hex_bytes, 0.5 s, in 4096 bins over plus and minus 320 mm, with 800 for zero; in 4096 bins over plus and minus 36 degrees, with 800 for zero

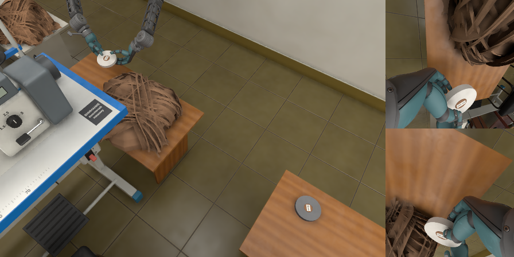R -520 1078 1186, 69 9 -71, 2 99 14, 11, tips 16 33 124, 21 59 125, 4 59 125, -12 59 121. L -450 1079 1170, -100 1 -6, -1 -100 0, 50, tips 15 -14 124, 21 -79 126, 4 -79 125, -12 -77 122. Base. Camera 1611, 0 84 54, 100 0 0

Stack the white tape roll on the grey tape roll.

800800800800800800FFF8008008008008008008008008008008008008017FF7D68008008007A0800800800800800800800800800800800800800800800
